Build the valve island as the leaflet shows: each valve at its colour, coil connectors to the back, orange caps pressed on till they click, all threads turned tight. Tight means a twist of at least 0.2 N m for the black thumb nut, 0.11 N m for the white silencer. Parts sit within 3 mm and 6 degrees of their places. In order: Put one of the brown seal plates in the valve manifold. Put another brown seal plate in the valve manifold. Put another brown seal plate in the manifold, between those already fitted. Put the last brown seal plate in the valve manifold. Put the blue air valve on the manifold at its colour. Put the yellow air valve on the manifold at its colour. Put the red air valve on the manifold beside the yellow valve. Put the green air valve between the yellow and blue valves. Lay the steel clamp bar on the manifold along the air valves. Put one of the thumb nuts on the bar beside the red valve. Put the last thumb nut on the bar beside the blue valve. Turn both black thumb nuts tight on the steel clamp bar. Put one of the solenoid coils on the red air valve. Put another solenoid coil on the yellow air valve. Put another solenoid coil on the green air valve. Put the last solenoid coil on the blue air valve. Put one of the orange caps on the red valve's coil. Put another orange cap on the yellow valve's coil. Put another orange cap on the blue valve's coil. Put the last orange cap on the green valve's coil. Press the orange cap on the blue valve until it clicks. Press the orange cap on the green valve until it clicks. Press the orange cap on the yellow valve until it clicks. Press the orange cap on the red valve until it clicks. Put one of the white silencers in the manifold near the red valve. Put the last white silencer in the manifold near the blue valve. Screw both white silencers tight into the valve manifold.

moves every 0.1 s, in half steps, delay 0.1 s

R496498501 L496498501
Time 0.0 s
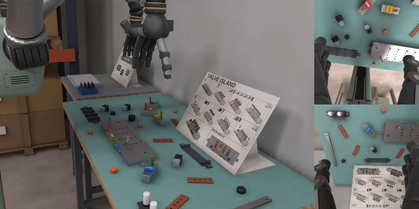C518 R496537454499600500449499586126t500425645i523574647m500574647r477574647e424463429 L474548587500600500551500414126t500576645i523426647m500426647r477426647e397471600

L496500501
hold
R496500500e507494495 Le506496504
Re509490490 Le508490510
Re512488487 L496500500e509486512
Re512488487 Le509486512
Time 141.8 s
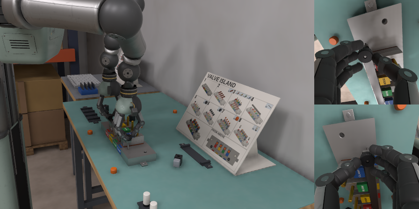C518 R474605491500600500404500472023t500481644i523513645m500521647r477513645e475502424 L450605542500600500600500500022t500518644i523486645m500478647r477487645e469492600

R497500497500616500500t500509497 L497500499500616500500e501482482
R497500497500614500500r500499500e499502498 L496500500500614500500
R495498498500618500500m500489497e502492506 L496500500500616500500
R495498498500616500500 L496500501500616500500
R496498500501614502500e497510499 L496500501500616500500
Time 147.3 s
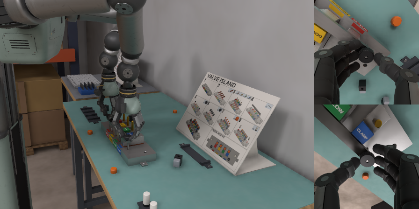C518 R474605491500600500598500479024t500480645i523518647m500522648r477518647e478487432 L450605542500600500412500548024t500521645i523483647m500479648r477483647e466507607

R498500501500522500500t500506496i500500499m500492497r500501499 L498500501500522500500t500495497i500499499m500506497r500499499e501488493
R498500501500558500500t500508496i500497499m500491497r500497499 L498500501500560500500t500498498i500499500m500505498r500499500
R498498501500596500500 L498498501500596500500t500496499i500501500m500507498r500501500
R498498501500612500500t500508497i500497499m500490497r500497499e498518490 L499498503500610500500i500502500
R498498501500616500500 L499498503500616500500t500494499r500502500
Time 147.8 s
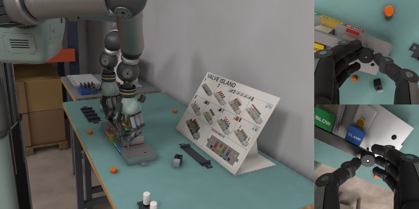C518 R473605491500600500580501440023t500481644i523516646m500522647r477517646e477489431 L450605542500600500441500581024t500521644i523483646m500479647r477482646e467504606

R500498500500614500500 L499498503500616500500t500493498m500508498e501482493
R500498500500616500500 L500498500500616500500t500493498i500502500m500509498r500502500
R499498498500616500500 L500498500500616500500t500492497i500502499m500510497r500502499
R499498498500614500500e497516493 L500498500500614500500t500491497i500502499m500511497r500503499e504480494
R499498498498618501500 L500498500500616500500
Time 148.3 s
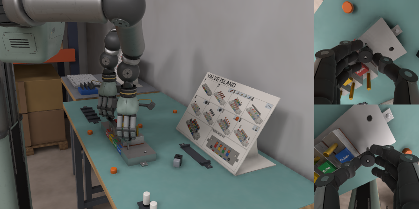C518 R474605491500600501483501401022t500481644i523515645m500522647r477515645e477495428 L450605543500600500544500590023t500519644i523485646m500478647r477485646e468500605

R497498499500616500500 L500498500500616500500i500502500m500512497
R497500499500614500500 L497498499500616500500e504482488
R497498497500614500500 L497498499500614500500
R497498497500616500500e497512493 L497500499500614500500e503480486
R497500497501614502500 L497498499500614500500
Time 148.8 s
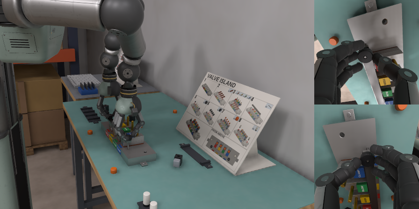C518 R474605491500600500404500471022t500481644i523515645m500521647r477515645e476500425 L451605542500600500600500500023t500519644i523488645m500478648r477487645e469495602

R497498497501614502500 L497498499500616500500
R497498497500616500500 L497500499500616500500e503476486
R497500497500616500500 L498498501500614500500
R496500500500616500500e500504500 L496498501500616500500
R496498500500616500500e504486505 L496500501500616500500
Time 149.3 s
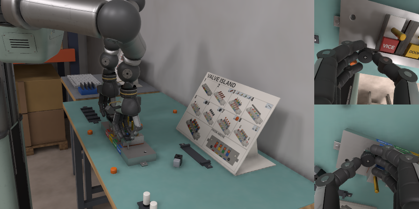C518 R474606491500600501430500572022t500482644i523515645m500522647r477515645e474504423 L450605542500600500547500412023t500519644i523488645m500478648r477487645e470489597

R496498500500616500500 L496500501498616501500
R496498500501616502500 L498498501498616501500
R496498500501616502500t500507498m500488497e499504496 L498498501500616500500
R496498501500616500500e506488509 L496500501500616500500e500504506
R496498501500614500500r500499500 L497500503500614500500
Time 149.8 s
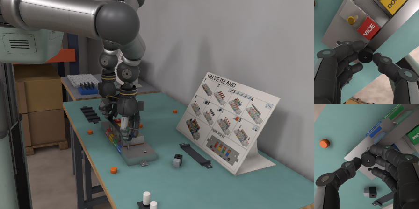C518 R474606490500600501532499595022t500483644i523515645m500523647r477515645e474504423 L450605542500600500442500418023t500519645i523488645m500479648r477487645e470484593

R496500501500616500500i500499500m500487496e498512501 L499500503498616501500
R498500501500608500500 L499498503500608500500
R498500501500568500500 L498498501500566500500
L498500501500522500500
Lt500492498
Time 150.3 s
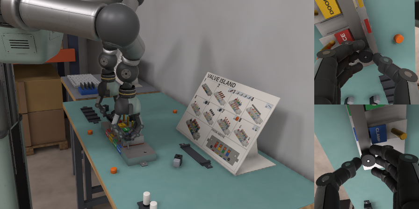C518 R473606491500600501595500530022t500483644i523514645m500522647r477514645e474506423 L449605542500600500400500498023t500519645i523488645m500479648r477487645e470483592

Lt500496499i500498501m500510498r500499501
R499498498t500505498m500490497 Lt500497500m500507499
Rt500502499m500497499 L498498501500498500500t500499499i500499500m500502499
R499500498500490500500t500499500m500501500 L498500501500490500500t500500499i500501499m500500499r500501499
R499500498500448500500i500501500r500501500e503488507 L498500501500450500500i500500499m500499499r500500499
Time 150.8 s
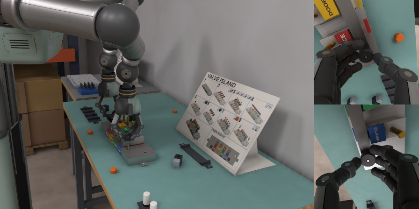C518 R473606491500600501596500530024t500482644i523514645m500523647r477514645e474506423 L450605542500600500400500498025t500521645i523487646m500478648r477486646e470483592

R500498500500406500500t500499500i500502500m500501500r500502500 L499500498500406500500t500500499i500499500m500499500
R499498503500388500500t500499500m500501500 L499500498500388500500t500501500i500498500m500499500r500498500e500516517
R498498501499384498500t500497500i500504500m500503500r500504500 L500498500499384498500t500503500i500497500m500497500r500496500
R498498501499382498500t500494501i500507501m500504500r500507501e505482507 L498498501499382498500t500507500i500491501m500495500r500492501
R499498503500382500500i500507501m500502499r500507501 L498498501500384500500t500507500i500491501m500497499r500492501
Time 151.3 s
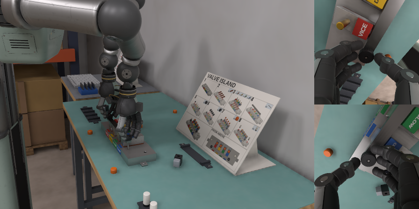C518 R474606490500600500535500594029t500479644i523517645m500526647r477517645e475502424 L450605542500600500440500420029t500523645i523485645m500476647r477484645e470487595

R501498502500382500500t500495500i500506501m500499499r500506501 L500500500500382500500t500503500i500492501m500499499r500493501
R499498503500382500500t500497500i500504501e504482509 L500500500500382500500m500501499e498518512
R498498501500384500500r500502501 L500498500502384499500m500501500r500497501
R499498503500384500500m500499500e505482513 L498498501502384499500
R499498503499382498500 L498500501499382498500
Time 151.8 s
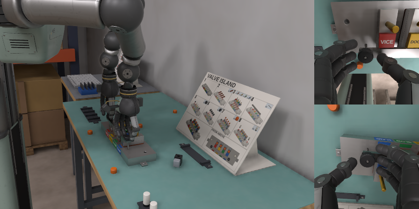C518 R474606490500600500432499573034t500474645i523524646m500526647r477525646e476498426 L450605542500600500545500411035t500527645i523476646m500474646r477476646e469492599

R499498503499382498500i500501500e504482511 L498500501499382498500
R499498503500384500500 L497500503500384500500
R499498503500382500500e505476517 L499498503500382500500e497514514
R497500503500384500500 L499498503502384499500
R497498503500384500500 L498498501502384499500
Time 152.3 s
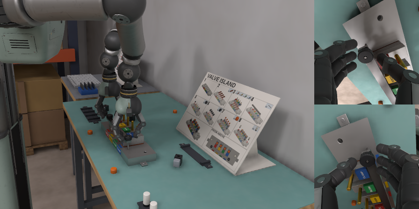C518 R474606491500600500405500470034t500474645i523525646m500525647r477525647e477492429 L451605542500600500600500501035t500527645i523476646m500475647r477475647e468497603

R496498501499384498500e500502496 L496500501500384500500
R496498500501384497500 L496500501499384498500
R496500500500384500500 L496500501499384498500e496512506
R498498501500382500500e500498500 L496498501500384500500
R498498501500384500500 L496498501500384500500
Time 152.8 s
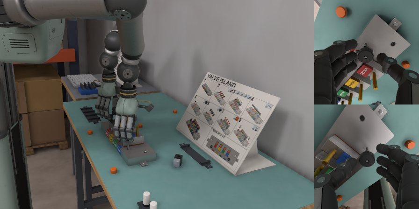C518 R474606491500600500484500401034t500474645i523525646m500525647r477525647e477490431 L450606543500600500543500590035t500527645i523476646m500475647r477475647e467502606

R496500500500384500500 L496498500500384500500e499500498
R496498500499384498500e499508496 L496500500500384500500e501490497
R496498500499382498500 L496498500500382500500
R495500498500384500500 L496498500500384500500e496514506
R498498501500392500500 L497498499500392500500
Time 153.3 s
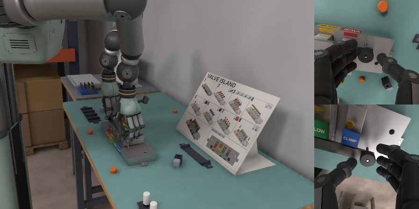C518 R473606491500600500581500441034t500474645i523525646m500525647r477525647e477491431 L450605542500600500439500579035t500527645i523476646m500475647r477475647e467503606

R498498501500432500500 L498500501500432500500
R498498501500476500500 L498500501499476498500
R497498499
hold
hold
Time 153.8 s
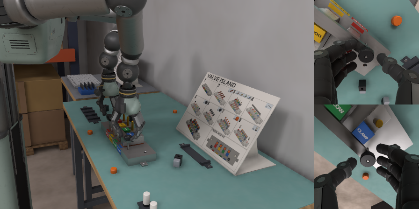C518 R473606491500600500598500479034t500474645i523525646m500525647r477525647e478488432 L450606543501600500412501548035t500527645i523476646m500475647r477475647e467506607

hold
Rt500503500i500497500m500497500r500496500 Lt500497500i500502500m500504500r500504500
R498500501500502500500t500507500i500493500m500493500r500493500 Lt500494500i500506500m500507500r500507500
Rt500510500i500490500m500490500r500490500 L498498501500502500500t500491500i500509500m500510500r500510500
R498498501500504500500t500511500i500489500r500489500 L498498501500504500500t500489500i500511500m500511500r500511500
R496498500500510500500t500500499i500501499m500499499r500501499 L496498501500510500500t500490500i500504500m500499499r500506499
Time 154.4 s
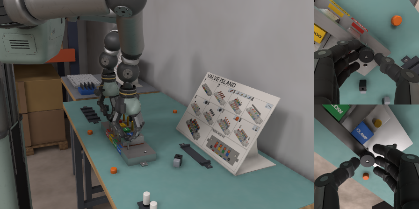C518 R474606491500600500598500478024t500480645i523518647m500521647r477517647e478488432 L450605542500600500413501549024t500522645i523482646m500480647r477483647e467506607

R496498501500522500500t500503498i500502499m500497498r500502499 L496500501500522500500t500501500i500504501r500505500
R498500501500560500500t500507496i500501499m500494497r500501499 L498500501500558500500t500497499i500500499m500507498r500501500e502486495
R498500501500596500500r500498499 L500500500500596500500t500494497i500502499m500512498r500502499
R500498500500612500500t500508497i500496499m500491498r500496499 L499498498500614500500t500489496i500503498m500513498r500504498
R500498500500616500500 L497498499500616500500t500488496i500503499
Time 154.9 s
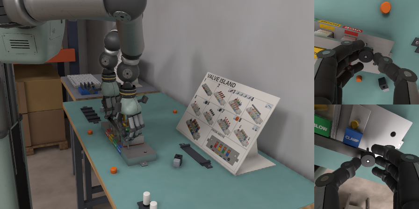C518 R473606491500600500572501430023t500482644i523516646m500522647r477515645e477491430 L450606543500600500451500587023t500520645i523487646m500479648r477489646e467503606

R499498498500616500500m500491498e499516492 L498498501500614500500t500489496i500503499m500511497e504480490
R499498498500616500500 L498498501500616500500
R499498498500616500500t500508498r500499500 L497498499500616500500m500512496
R499500498500618500500 L497498499502616499500e504482488
R499498496498616501500 L497500499502616499500
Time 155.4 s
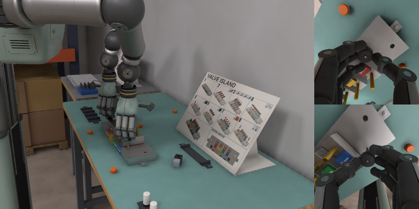C518 R474606491500600501471501404023t500481644i523514645m500521647r477513645e476496427 L450606543500600499554500584022t500519645i523490645m500479648r477492645e468499605

R497498497498616501500t500509497m500491497r500499500 L497498499500618500500
R497500497500614500500i500499500e498516494 L497498499500614500500e504478488
R497500497500616500500 L497498499502614499500
R496498495500614500500 L496498500502614499500
R497498497500616500500 L496498501500616500500e501480487
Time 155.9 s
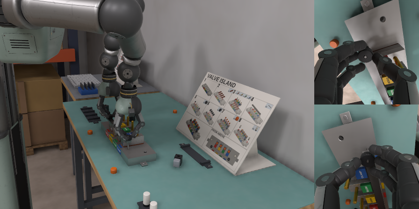C518 R474606491500600501402500482022t500481644i523513645m500521647r477512645e475501425 L450606542500600500600500491022t500519645i523490645m500479648r477492645e469494600

R497500497498616501500m500490497 L496498501500616500500
R495500498501616502500e496514495 L496498501500616500500
R495498498501616502500e499496498 L496498501500616500500
R495498498500616500500e503486501 L496498501500616500500
R494498500500616500500 L499498503500616500500
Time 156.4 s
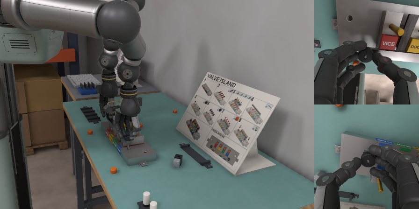C518 R474606490500600501440500580022t500483644i523513645m500523647r477512645e474504423 L450606542500600500536500407022t500519645i523490645m500479648r477492645e470488596

R494498500500614500500 L499498503500614500500
R494498500501616502500e501494504 L499498503500616500500
R496500501501616502500m500487497r500499500 L499498503500616500500e500498504
R496498501500616500500 L499498503500616500500
R496498501500618500500e497512499 L499498503498616501500
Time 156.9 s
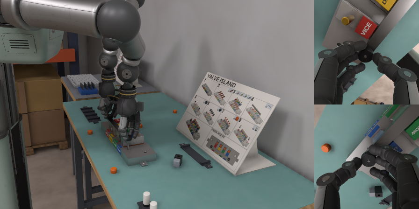C518 R474606490500600501543500590022t500483644i523513645m500523647r477511645e474503423 L449606542500600501434500425022t500519645i523490645m500479648r477492645e470485593

R498498501500614500500 L499498503498614501500
R498500501500608500500 L501498502500608500500
R498500501500568500500 L500498500500568500500
R500498500500526500500
L500498500500504500500
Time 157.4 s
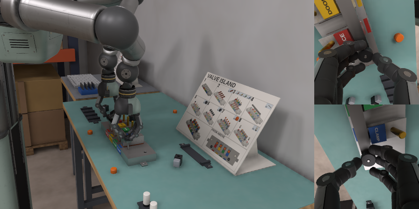C518 R473606491500600501596500528022t500483644i523513645m500523648r477511645e474507422 L449606542500600500400500499022t500519645i523490645m500479648r477492645e470482591

hold
hold
R499500498500496500500t500506498i500499500m500490497 L500498500499498498500t500492497m500509498
R499500498500488500500t500502499i500499500m500497499 L500498500499490498500t500497499m500503499
R499498498499448498500t500499500i500501500m500501500e503488503 L499498498500454500500t500501500m500499500
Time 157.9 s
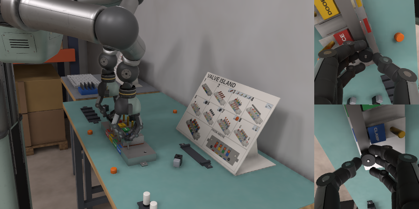C518 R473606491500600501596500529022t500483644i523512645m500522648r477511645e474507422 L449606542501600500400501498023t500519645i523490645m500479648r477492645e470482591

R499498498499406498500r500501500 L499498498500416500500i500499500r500499500
R500500500500388500500t500499500i500502500m500501500r500502500e505482507 L499498498500398500500i500498500m500499500r500498500
R499498503500384500500t500499500i500502500 L498498501500394500500t500500499m500499500
R498498501500382500500t500497500i500504500m500502500r500504500 L498498501499394498500t500502499i500496500m500497499r500496500e499518513
R498498501500384500500t500492500i500508501m500504499r500509501 L498500501499396498500t500506500i500490501m500494500r500490501
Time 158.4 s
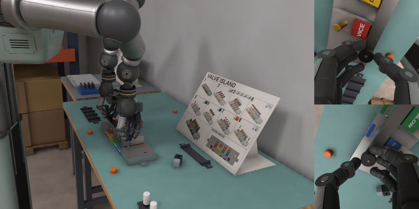C518 R474606490500600500536500593026t500481644i523514645m500525648r477513645e474504423 L450605542500600500434500425027t500522645i523489645m500477648r477490645e470486594

R501498502500384500500i500508501r500510501e506480509 L498500501500396500500t500508499i500489501m500495499r500487501
R501498502499384498500i500507501m500501499r500509501 L498500501500396500500t500505500i500491501m500499499r500489501
R499498503499384498500t500498501m500498500 L500498500499396498500t500501500i500494501m500502499r500493501e498516512
R499498503500386500500i500503501 L500498500499398498500
R499498503500384500500m500498500e505478513 L498498501500396500500
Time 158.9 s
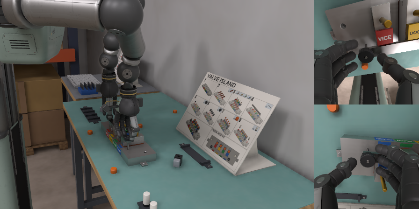C518 R474606490500600500433500574036t500473645i523524646m500527647r477524646e476499425 L450605542501600500526500404036t500528645i523476646m500474647r477477646e469490598

R498498501500384500500 L498500501500396500500r500499500
R499498503500382500500 L499500503500394500500
R497498503499384498500 L498500501500402500500e499514507
R497498503501386497500 L498498501500440500500
R497498503500384500500e504482516
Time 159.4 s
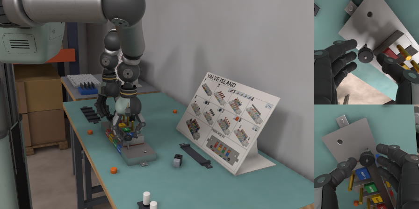C518 R474606491500600500403500474034t500474645i523525647m500526647r477524646e477494428 L450606542500600500593500463035t500527645i523476646m500475646r477475646e469495602

R496498501500382500500
R496498501500384500500
R498498501500386500500e501498504
R498500501499392498500
R496500500499434498500
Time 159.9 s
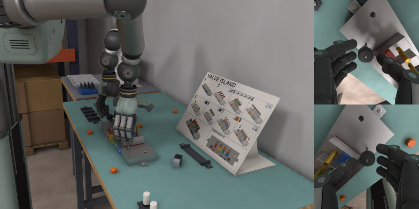C518 R474606491500600500479500402034t500474645i523525647m500526647r477524646e477490430 L450605542500600500594500467035t500527645i523476646m500475646r477475646e469495602

R496498500500478500500
R498498501
hold
Rt500502500i500498500m500497500r500499501 Lt500498500i500501500m500501500r500501500
Rt500506500i500495500m500494500r500496501 Lt500495500i500505500m500505500r500505500
Rt500509500i500492500m500491500r500492500 Lt500492500i500508500m500508500r500508500
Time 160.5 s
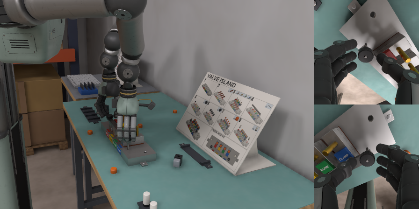C518 R474606491500600500499500400033t500474645i523524647m500525647r477524646e478490431 L450605542500600500594500466034t500526645i523476646m500475646r477475646e469495602

Rt500511500i500490500m500489500r500490500 Lt500490500i500510500m500511500r500511500
Rt500506500i500495500m500499499r500494500 Lt500497500i500501500m500501500r500501500
R498500501t500500499i500495500r500495500 Lt500498498m500502498r500499499
Rt500505498i500499499m500493498r500499499 Lt500492496i500500498m500505497r500500498
Rt500511496i500497499m500489498r500497499 Lt500488495i500504498m500508497r500504498
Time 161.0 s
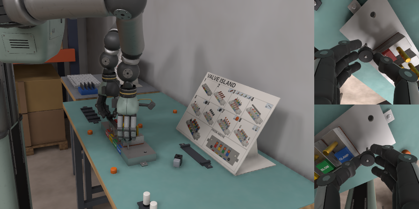C518 R474606491500600500498500400024t500480646i523515647m500522647r477515647e478490431 L450605542500600500594500466025t500520645i523482646m500478647r477482646e469495602

Rt500516494i500495498m500487497r500495498
Rt500517493i500494498m500487496r500494498 Lt500489496i500504499m500510497r500504499
Lt500489496i500503499m500511497
Rm500486496 Li500503500r500502500
R497500499500508500500t500515494 L496498500502506499500r500502500
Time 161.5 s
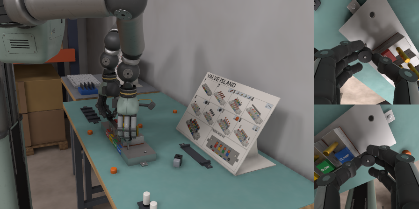C518 R474606492500600500498500400021t500483645i523509644m500522648r477509645e478490431 L451605542500600499594500466022t500518644i523487644m500478646r477487644e469495602

R499500498500548500500 L496498500502544499500t500489496m500512497
R499498496500592500500 L496500500500584500500i500501500
R499498496500612500500 L494498500500602500500r500501500
R499500496500616500500 L494498500500604500500t500489496i500501500m500513497e502478488
R496500495500616500500 L494500502500606500500t500488496
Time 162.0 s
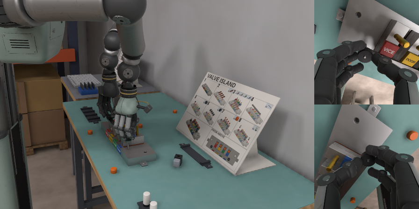C518 R474606492500600500444500417021t500483645i523508644m500522648r477508644e477493429 L450605542501600500565500424022t500518644i523489644m500478647r477489644e469493600

R496500495500618500500e496516491 L496498501500606500500r500501500
R496500495500616500500 L496498501500604500500
R494500496499616503500 L497500503500606500500i500501500m500514496
R495500498501618502500 L497500503500606500500r500501500e500478485
R495500498500618500500 L497500503502606499500
